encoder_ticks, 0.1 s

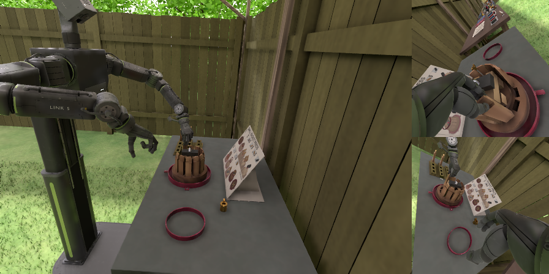R joints 93 90 -104 119 95 -44 -16, 433 -330 370, 0 1 -100, 76 65 1, 50, tips 13 8 105, 20 70 105, 5 71 105, -8 33 55, -17 32 50. L joints 69 46 -105 83 107 -25 -43, 523 166 182, 1 -3 -100, -46 89 -4, 4, tips 13 -29 104, 20 -46 106, 5 -46 106, -8 -35 50, -18 -34 45. Torso joints 923. Base. Camera 652 -977 715, -1 92 -39, 100 3 5
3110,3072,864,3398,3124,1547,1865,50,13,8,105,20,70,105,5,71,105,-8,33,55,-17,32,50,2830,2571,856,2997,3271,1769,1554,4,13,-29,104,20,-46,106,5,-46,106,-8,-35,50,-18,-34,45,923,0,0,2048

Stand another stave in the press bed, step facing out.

3110,3072,864,3398,3124,1547,1865,50,12,8,105,20,71,105,5,70,105,-8,33,55,-18,32,49,2823,2568,859,2991,3273,1770,1548,0,13,-35,102,19,-43,104,5,-42,104,-8,-34,50,-18,-33,46,923,0,0,2048
